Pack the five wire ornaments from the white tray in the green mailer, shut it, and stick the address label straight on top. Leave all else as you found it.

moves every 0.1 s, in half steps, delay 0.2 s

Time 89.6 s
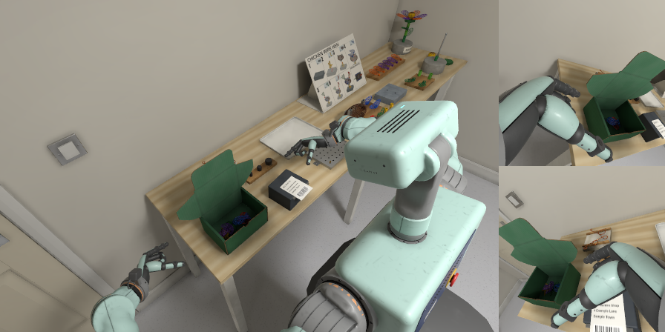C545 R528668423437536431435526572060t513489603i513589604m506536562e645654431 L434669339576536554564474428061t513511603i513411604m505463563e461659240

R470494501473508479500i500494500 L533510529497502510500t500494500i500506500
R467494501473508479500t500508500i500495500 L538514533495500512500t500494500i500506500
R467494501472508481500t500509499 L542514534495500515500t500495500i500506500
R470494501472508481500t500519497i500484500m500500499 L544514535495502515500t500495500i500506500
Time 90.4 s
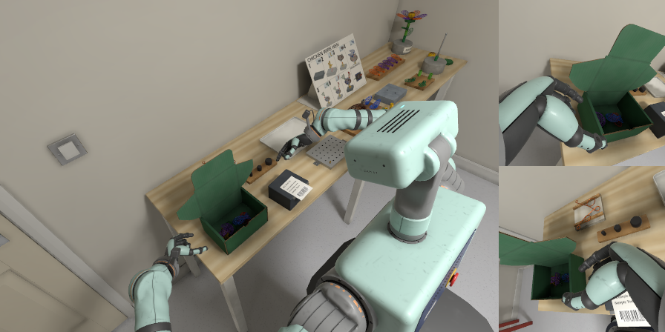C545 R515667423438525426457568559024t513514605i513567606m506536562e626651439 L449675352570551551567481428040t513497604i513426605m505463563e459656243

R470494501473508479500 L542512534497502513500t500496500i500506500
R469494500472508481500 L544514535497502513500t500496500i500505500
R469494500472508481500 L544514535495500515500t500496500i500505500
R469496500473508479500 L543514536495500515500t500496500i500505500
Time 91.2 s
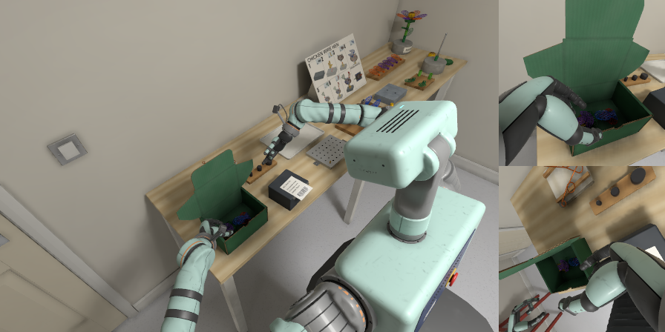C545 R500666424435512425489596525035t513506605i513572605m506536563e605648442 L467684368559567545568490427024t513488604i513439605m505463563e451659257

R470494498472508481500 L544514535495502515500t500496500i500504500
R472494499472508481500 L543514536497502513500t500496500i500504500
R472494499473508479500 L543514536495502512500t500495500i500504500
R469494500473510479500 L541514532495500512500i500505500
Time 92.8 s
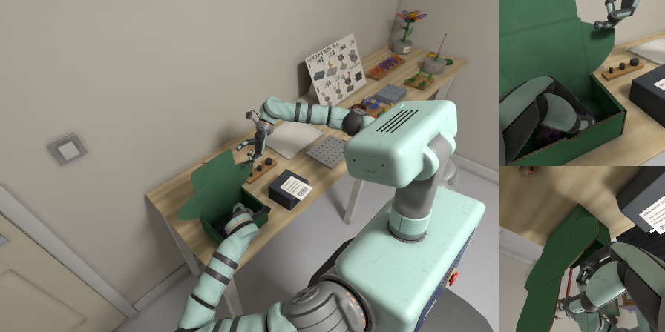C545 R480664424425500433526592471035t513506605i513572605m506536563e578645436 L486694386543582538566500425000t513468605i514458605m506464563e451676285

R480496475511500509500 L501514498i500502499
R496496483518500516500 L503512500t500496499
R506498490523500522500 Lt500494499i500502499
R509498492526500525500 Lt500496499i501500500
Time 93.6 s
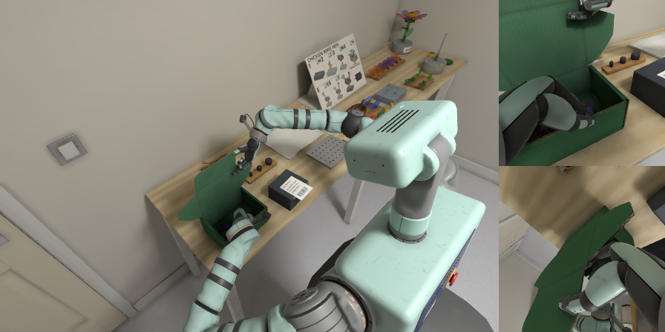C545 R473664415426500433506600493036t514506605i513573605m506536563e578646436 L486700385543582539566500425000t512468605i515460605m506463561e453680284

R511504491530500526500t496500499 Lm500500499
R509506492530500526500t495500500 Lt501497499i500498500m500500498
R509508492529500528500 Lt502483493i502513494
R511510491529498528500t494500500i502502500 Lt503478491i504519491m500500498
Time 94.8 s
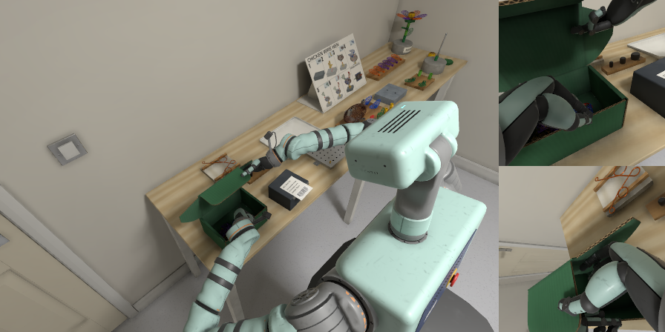C545 R478673409425500434456574550035t513505604i513571605m506536563e594659439 L486700385543582539567501425000t510464604i515460605m506463555e453680284

R499526502492500493500t494503500
Ri500502500 Lm500500499
Rt501509500i499494500m500500499
Rt503518500i499484500m500500498
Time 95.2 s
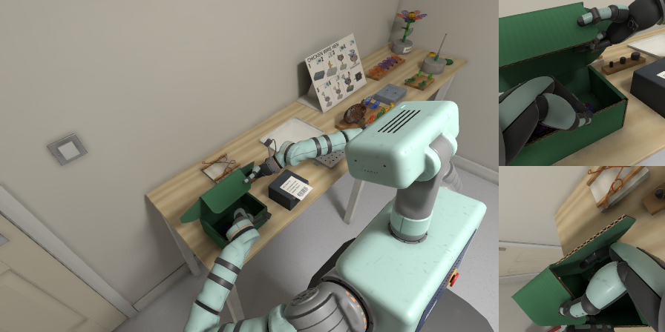C545 R478681409425500434457577548041t510502604i514575605m506536563e594662438 L486700385543582539567501425000t510464604i515460605m506462553e453680284

Rt504529497i501473496m500500497
Rt501500500i499504500m500500501
Rt500492500
Rt499486500
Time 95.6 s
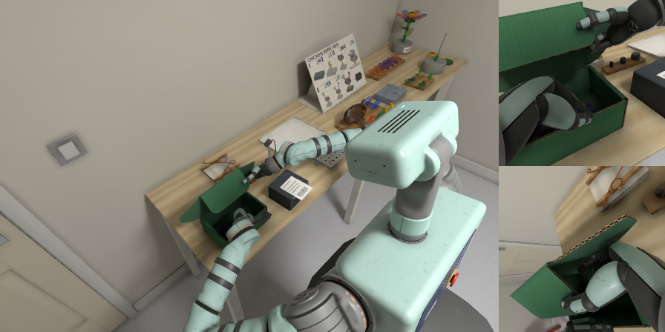C545 R478681409425500433457577548022t513513604i514560605m506536561e594662438 L486700385543582539567501425000t510464604i515460605m506462553e453680284

Rt499492500
hold
Rt498500500
hold
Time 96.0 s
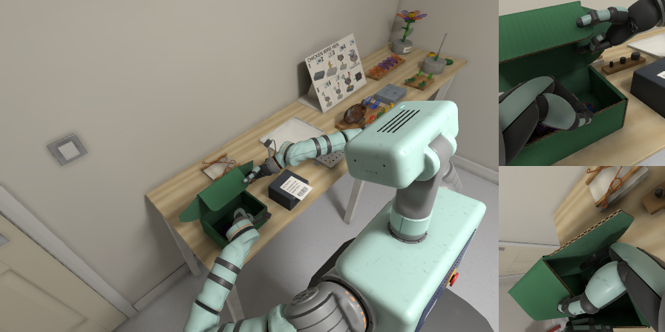C545 R478681410425500433457577548039t514502604i513572605m506536563e594663438 L486700385543582539567501425000t510464604i515460605m506462552e453680284

Rt498504500
R509498505t498505500
R527498518t498506500
R542498528503500500500t498507500 L501504498
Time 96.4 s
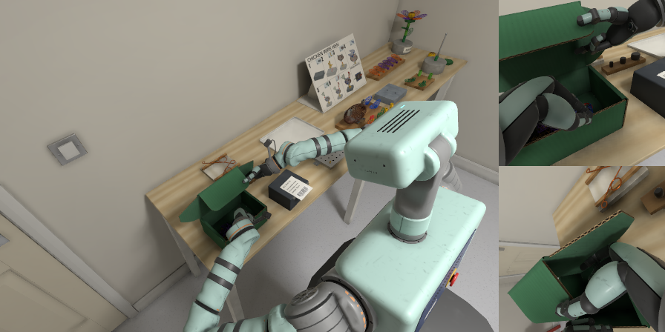C545 R478681410425500433457577548042t513500604i513573605m506536563e594663438 L486700385543582539567501425000t510464604i515460605m506462552e453680284

R545498531510498503500t498507500
R541496530519496508500t499505500
R533494529528494511500t501501500
R530494526532492512500t501499500
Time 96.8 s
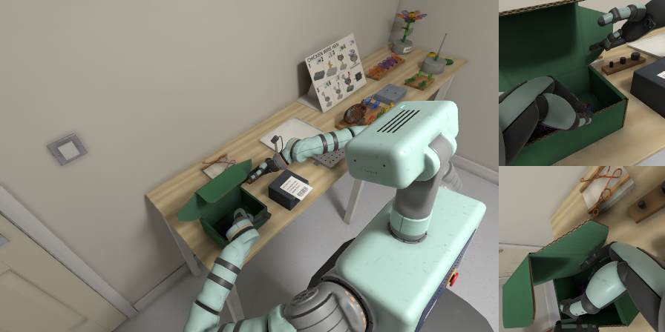C545 R486682415426502433457575550036t511506604i513573605m506536563e602661439 L486700385543582539567501425000t510464604i515460605m506462552e453680284

R530496523534492513500t501498500
R530496523534494513500
R530494523534494513500
R529494525535494511500
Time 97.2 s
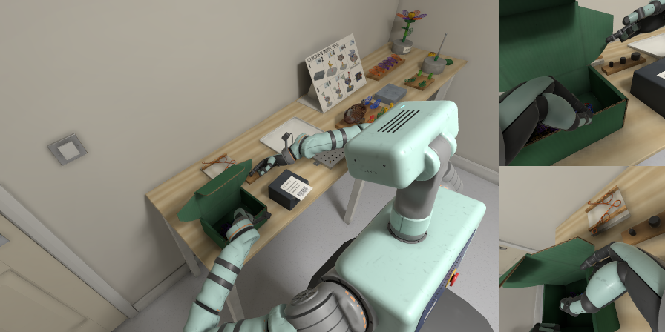C545 R493681421429511431448557563035t512507604i513573605m506536563e610660440 L486700385543582539567501425000t510464604i515460605m506462552e453680284

R525496524535494511500
R516496524532494512500
R506498526532494512500
R495500525534492513500
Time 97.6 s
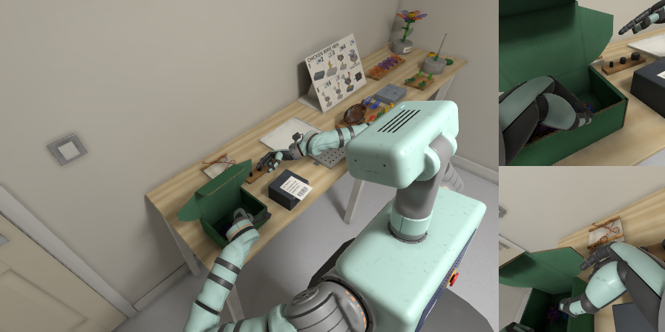C545 R499681427430523432441534573036t512506604i513573605m506536563e617658439 L486700385543582539567501425000t510464604i515460605m506462552e453680284

R479500521534492513500e479496503 Li508536471
R468500507531494510500e467510501
R462500480520498507500
R470500461510500503500
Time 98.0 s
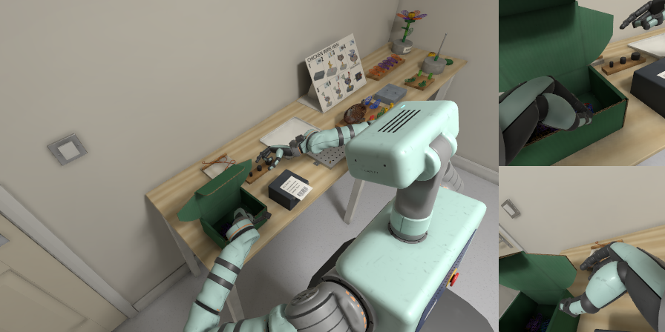C545 R498682433431534436434509575036t512506604i513573605m506536563e617657440 L486700385543582539567501425000t510464604i515460605m506462552e453680284

R497498455
R519496453
R523496451
R519498447
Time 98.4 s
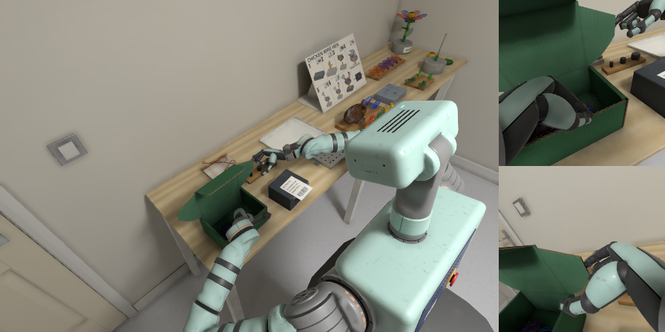C545 R493682427431538439433500575036t512506604i512573605m506536563e613667437 L486700385543582539567501425000t510464604i515460605m506462552e453680284

R510498445i501497500
R499498446
R489498446i501496500
R480498449i501496500 Lt508466478i508535473
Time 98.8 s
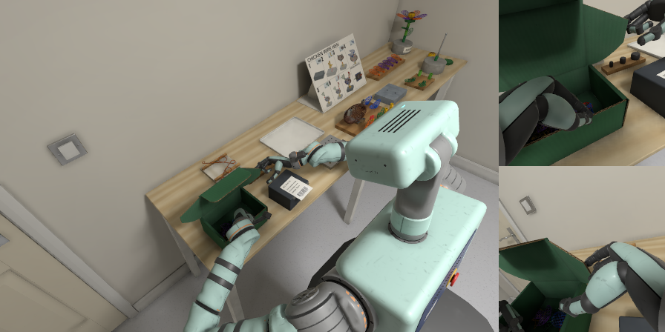C545 R497682416430538439434500575037t512506604i512575605m506536563e616676433 L486700385543582539567501425000t510464604i515460605m506462552e453680284

R472496452
R467498459 Lt508467479i508534474
R462498467
R467498471 Lm500500501
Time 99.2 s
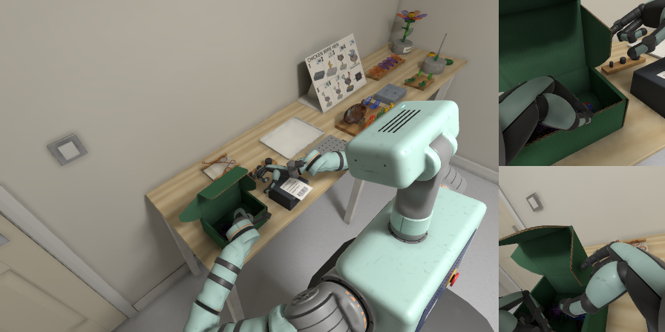C545 R493682406431538439434500575036t512506604i512573605m506536563e609683429 L486700385543582539567501425000t510463604i515460605m506462552e453680284

R485498471i501498501 Lt508468480
R510498469
R538498462i500500501
R553496453i500501500e534520487
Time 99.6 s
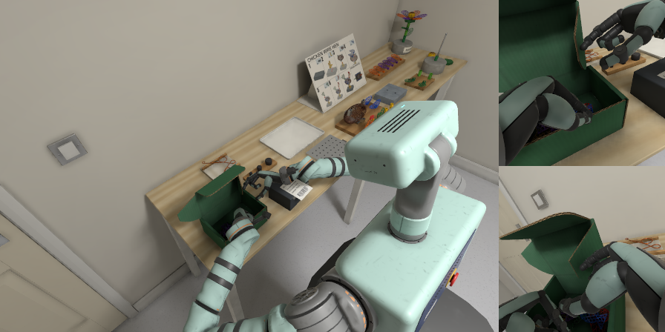C545 R487682399431538439434500575035t512506604i513571605m506536563e601687426 L486700385543582539567501425000t510463603i515460605m506462553e453680284

R550496454i499502500e533518486
R538498462e525516487
R520498480i500502499
hold
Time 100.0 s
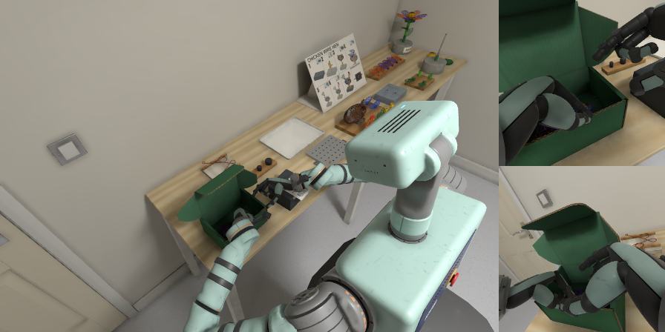C545 R496682390430538439434499575035t512506604i513571606m506536563e607692422 L486699385543582539567501425000t510463603i515460605m506462553e453680284

hold
Lt507469482i507533476
L501504498t507473486i506529481
Lt506478489i505525485m500500501
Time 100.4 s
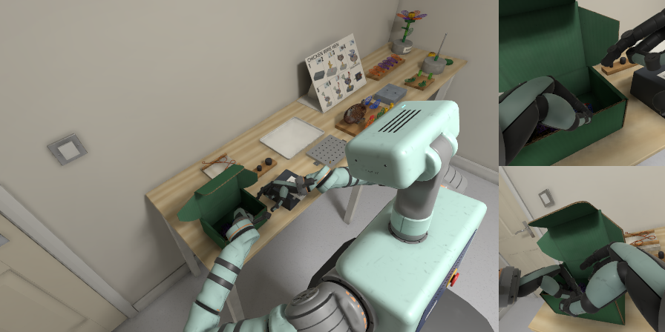C545 R498682388431538439434500575036t512506604i513573605m506536563e609693421 L486699385543582539567501425000t510463603i515460605m506462553e453680284

R500500500
Lt506476488i505526484
Lt506475487m500500501
Lt506474487i505527483
Lt507473486i506528482
R500498497t501503500i500497500 L501502498t506476488i505524486m500501501
R494500495503500497500t501506500i500494500 L497486495t503490497i501510496m500501504
R487502491507498492500 L488464487t502502501i499497501m500500505
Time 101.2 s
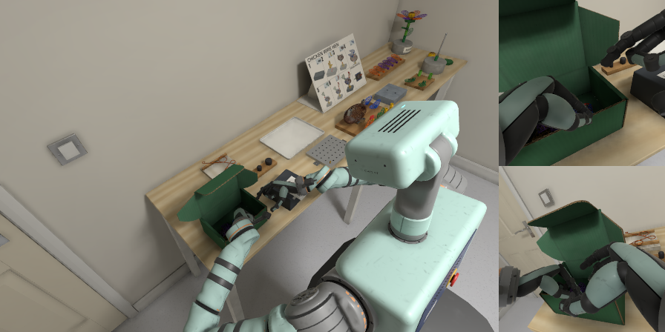C545 R498682388431538439434500575036t512506604i513573605m506536563e609693421 L486700385543582539567501425000t510464604i515460605m506462555e453680284

R479504487512498489500t500505500i500494500 L462456470503500497500t504508501i499491501m500500505
R475506484515500486500t500504500i500495500 L434464454508500494500t504512500i498486501m500500504
R473508482515500486500t500504500i500496500 L420474449512500489500t503516500i499483500
R474508481513498485500i500496500 L414480450515500486500t501518500i499481499e507456411
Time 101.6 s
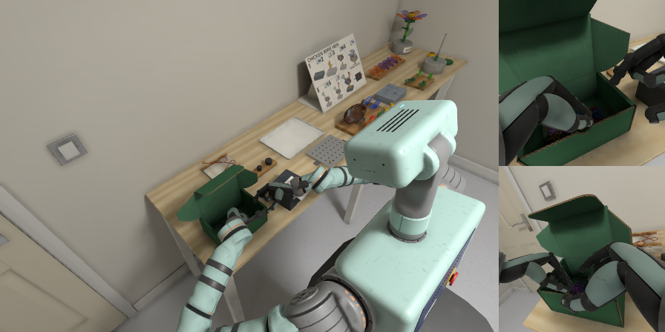C545 R495684386434546441433499574026t513512604i513566605m506536563e604692422 L480693381544580540567500425000t511469605i514456606m506463560e451674280

R475508484514498483500t500504500i500496500 L411482453516500485500t501519500i500480500
R473508485516500485500i500496500 L413482454517498483500i500485500
R475508486515500486500t500504500i500497500 L411482456517498483500e513460448
R475508486513498485500t499503500i499496500 L411480456516498485500e516490463
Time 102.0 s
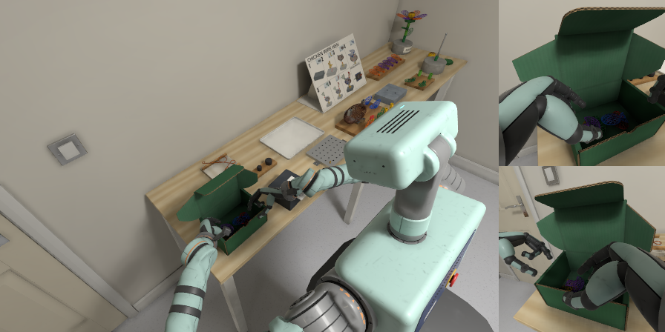C545 R488687383441560446432499573020t513516604i513561605m506536563e592689423 L460689371553570548567501425028t513489605i513433606m506463562e451663260

R473508485514498483500t499504500 L412480459516498485500t500501500e518528479
R475508484516500485500t500504500i500496500 L412482464519500484500e517554496
R475506484515500486500i500496500 L417484489521500481500
R475506486513500488500t500504500i500496500 L426488521521500481500
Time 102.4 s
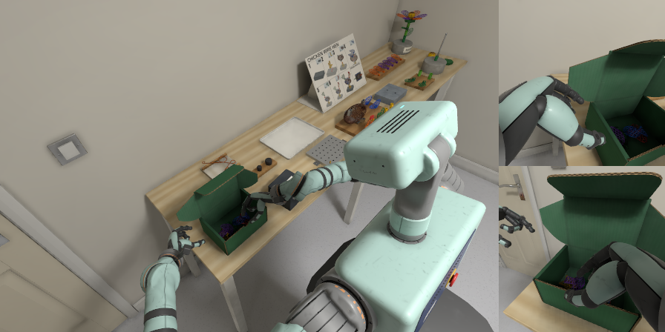C545 R482690380449572452431500573014t512520604i512557605m506536563e581685422 L440685362560556557568501427036t513494605i513428606m506463562e455660251

R479506490510500488500t500504500i500496500 L452492543517500483500
R487504491509498489500t500504500i501496500 L480496551512500489500
R495500493t500504500i501496500 L497496537507498495500
R501498496503500500500t500504500i501496500 L505496515
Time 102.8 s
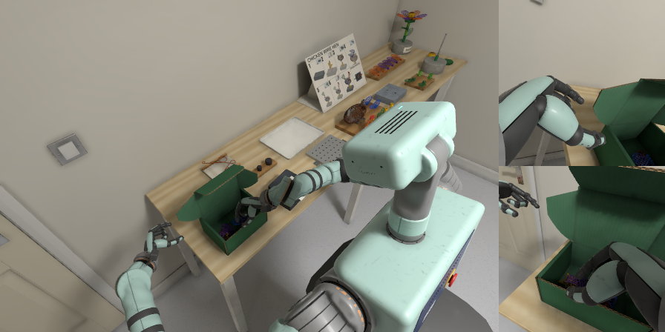C545 R477692377457581459431500573007t513524604i513552605m506536563e571682419 L425683367567539564568502427036t513494605i513428606m506463562e455672260

Rt500504500i500496500 L506496502
Rt500504500i500496500
Rt500504500i500496500
Rt500504500i501496500
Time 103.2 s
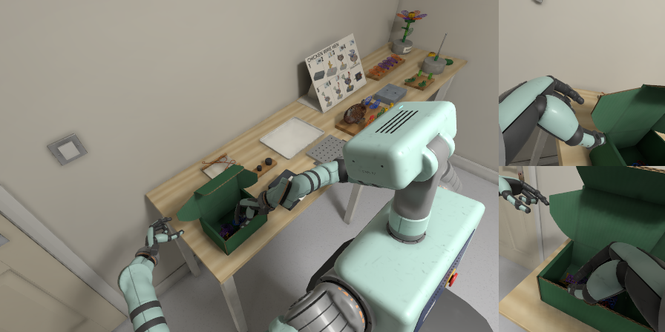C545 R476693376458582461431499572001t513529604i514548605m506536563e569681418 L425682370566537565569503428036t513494605i513428606m506463562e454675264

Rt500504500i501496500
R504496501t499504500i500497500 L504496501
Rt500504500
Rt500508498i501491497m500500499
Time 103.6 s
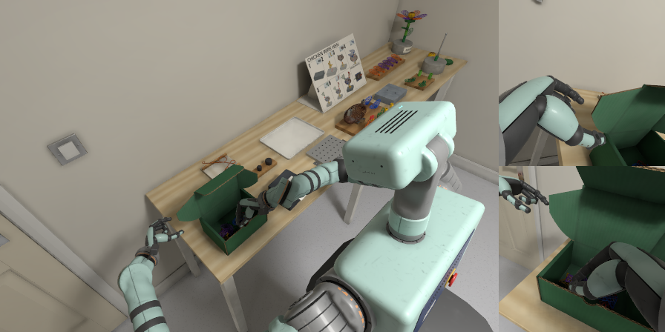C545 R476693376458582461431499572000t513533604i514544606m506536563e569681418 L425683370566537565569503428036t513494605i513428606m506463562e454675265

Rt502516493i503483492m500500497
Rt501508497i502492497
Rt501504499i501496499m500500497
R503502500t501503499i500497499m500500497e500494503
R501516498500502500500
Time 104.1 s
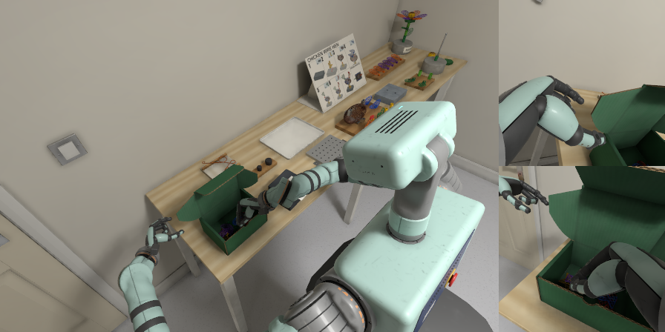C545 R476693377458582461431499572000t512535604i515542605m506536560e569681418 L425683370566537565569503428036t513494605i513428606m506463562e454675265

R501526498m500500498 L510496506
R501522498 L526498519500502500500
R501516498 L540496524
R503516500 L546496511500502500500
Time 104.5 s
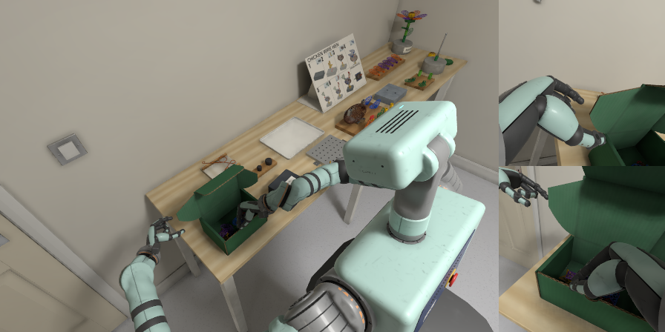C545 R476697376458582461432499573000t512534605i514543605m506537557e570682418 L427683372567537565569503428036t513494605i513428606m506463562e454675265

R503512500 L548498491
Rt501507497i502493497m500500501 L545496478
L545498475
Ri501494498m500500502 L545498481
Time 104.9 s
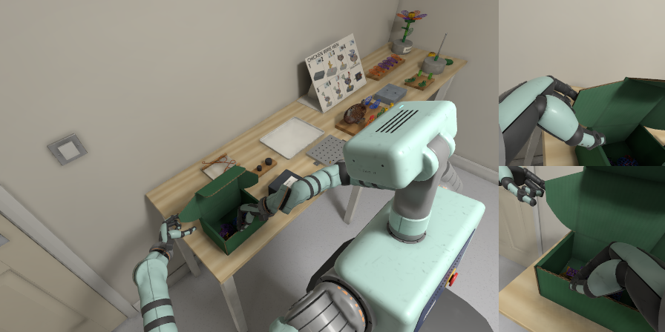C545 R476700376458582461432499573000t513534604i515541605m506537557e570683417 L436683372567537564568503427037t513494605i513427606m506463562e455674262

L550498490i500502500
Rt500508498 L552498497i500503500
Ri499493497 L553498506i500504500
Ri500493497 L551498515
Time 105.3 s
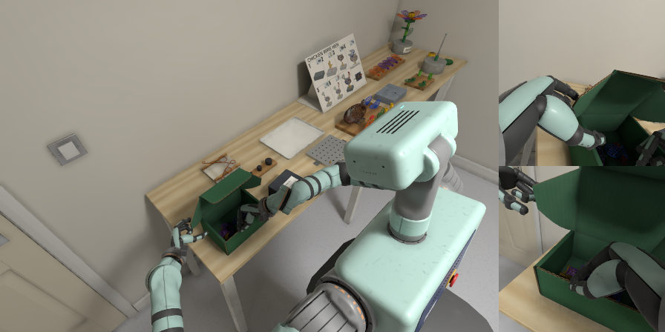C545 R476700376458582461432499573000t513533604i516541605m506536559e571683417 L446683369567537564568503427037t513494605i512425605m506463562e457673255

L547496522
L542496528i501503500e480474520
L537496534e477474527
L530496536e480486533
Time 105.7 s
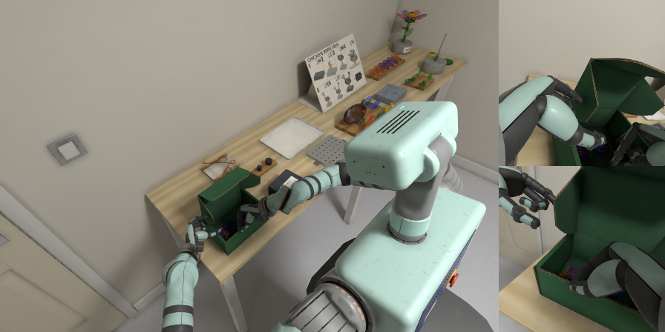C545 R476700376458582461432499573000t513533605i515541605m506536559e570683417 L456683372567537564568503427037t513494605i512427605m506463562e456669254

L519496524i501502500
L500496494
L474496469
L445498453i501499501
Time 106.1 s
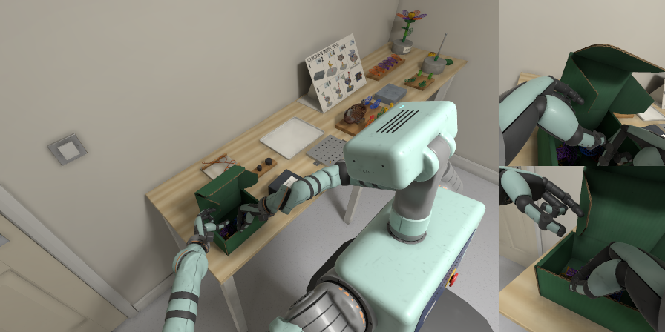C545 R476700376458582461432499573000t512533605i515541605m506536559e570683417 L461683377567537564568503427035t513494605i513430605m506463562e452665259

L433496453i500498501
L436496467i500498500
L453496484
L478496495
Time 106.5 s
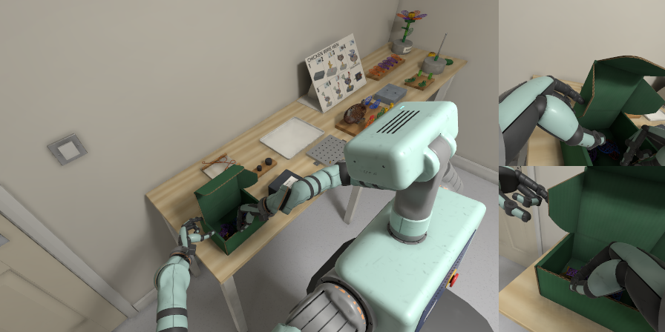C545 R476700376458582461432499573000t512533605i515541605m506536559e570683417 L448683368567537564568503427035t513494605i513429606m506463562e456669253

hold
Li499499500
hold
R506492502t501507498i500495498m500500501 L501494498497500497500
R511472509t500496500i498507501m500500502 L497488497492498491500
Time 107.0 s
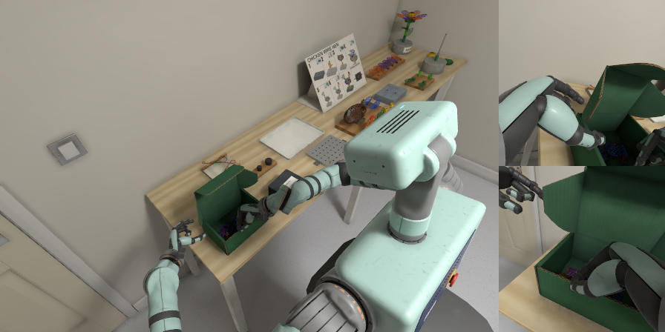C545 R476700376458582461432499573000t512533605i515541605m506536559e570683417 L444683367568537564568503427036t513494605i513428605m506463562e457671254

R524452521496502499500t500480501i498523502m500500503 L494478498489498485500
R548448536486504498500t501473500i499527501 L494472498486498483500
R563452549479508497500i499524499e556482545 L493470496484498481500
R566454552471510497500 L493468496486496480500
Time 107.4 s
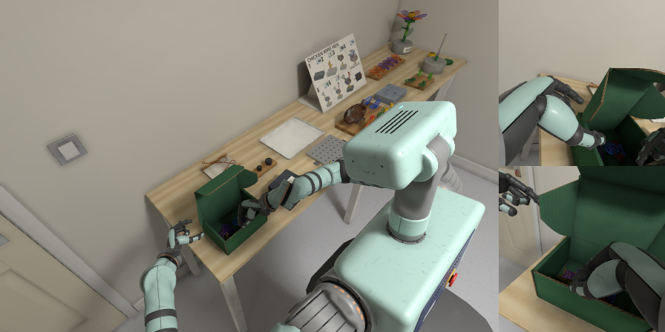C545 R478695379458582461432500573001t512529605i513548606m506536561e572682419 L442681367569536563568495427036t513494605i512427605m506463562e455667254

R565454548467510495500t500495499i500506499 L493470496484496479500
R563454546467510495500 L491472498484498479500
R560454546467510495500 L490474499484498479500
R560456546467512495500 L492478503483498480500
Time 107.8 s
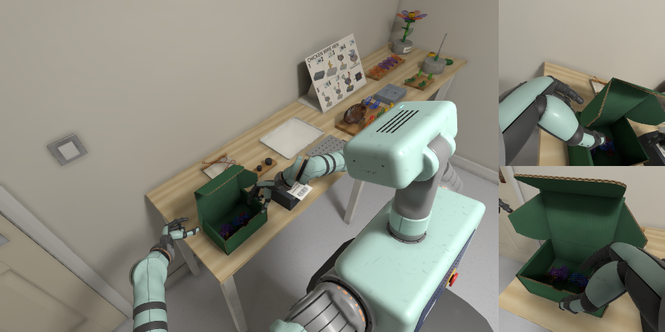C545 R492685389456573448438517576034t513507605i513572605m506536562e585678429 L441675366573532560568475431036t513494605i512427605m506463562e452657254

R556458545466512497500 L493480508484498481500
R546462548466510497500 L494482510486498480500
R532466549467510495500 L492484512484496479500
R515472547467510495500 L494488516484496479500
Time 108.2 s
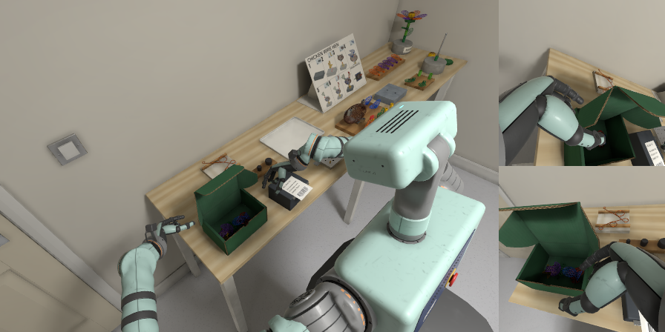C545 R504675398453559435445538574035t513506604i513572605m506536562e601673435 L438670367577527558563457436036t513494605i512427605m506463562e449651258

R499478547466510497500 L494490519486498480500
R482484548466512497500e491504498 L495492522486498480500
R468488549467512495500e474506496 L493496523483496480500
R454494548467512495500e459504496 L493498526483496480500
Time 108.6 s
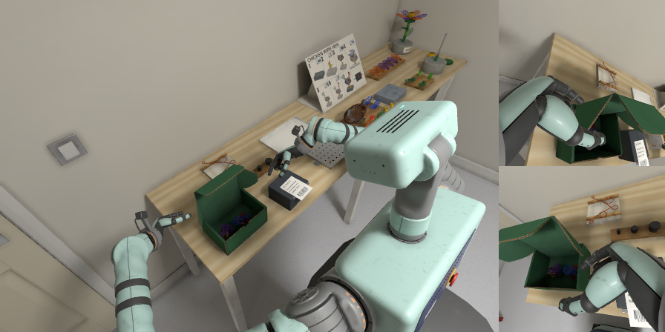C545 R508669409449542425452557566035t513506604i513572605m506536562e608670436 L436667370580520556556440443036t513494605i512427605m506463562e447649264

R441498547469512497500e447504494 L495496527486498480500
R436500548469512497500e438502492 L494498529486498480500
R435500545470512498500 L493498526484496481500
R445500537476510498500 L497496521487498484500
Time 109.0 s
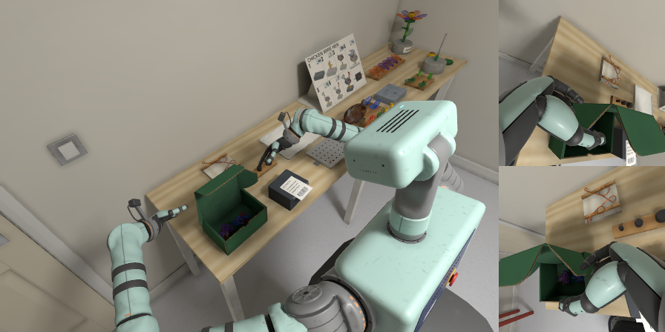C545 R497667420443524421459574553035t513506604i513572605m506536562e600670436 L435667376582514556546425452036t513494605i512427605m506463562e444649274

R462500526483508498500 L500496516491498489500
R482498511
R499498502497502500500
L503496497500500500500
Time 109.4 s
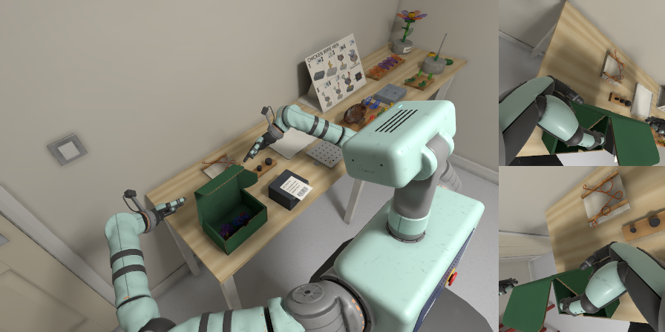C545 R485667429438510422464584540035t513506604i513572605m506536562e589669434 L433667381582510556536415461036t513494605i512427605m506463562e443649282

hold
hold
hold
hold
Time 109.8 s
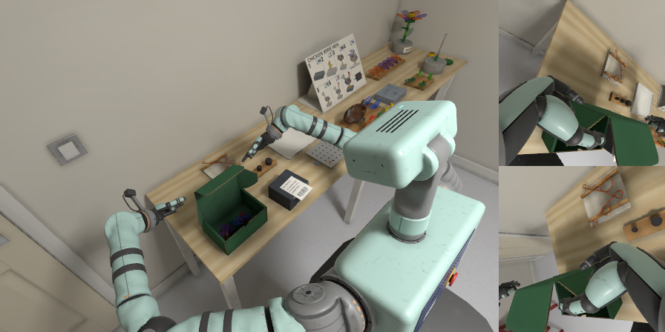C545 R485667429438509422464585539035t513506604i513572605m506536562e588669434 L433667381582510556536415462036t513494605i512427605m506463562e443648282

R503494497
L503496497
hold
hold
R489498488 L515498513
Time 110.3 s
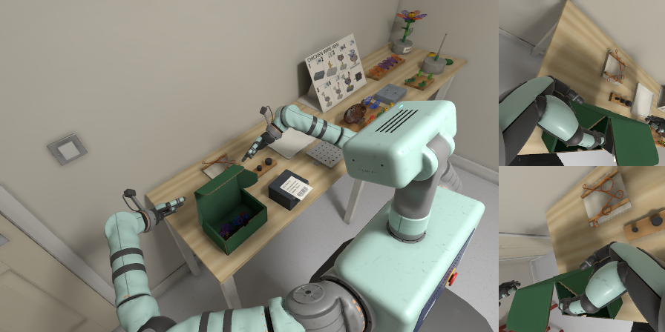C545 R484667429438509422464585539035t513506604i513572605m506536562e588669434 L433667381582510556536415462036t513494605i512427605m506463562e443648282

R477498475 L529498525
R471496470 L535496530
R471496470 L535496530
R472498468 L535496527
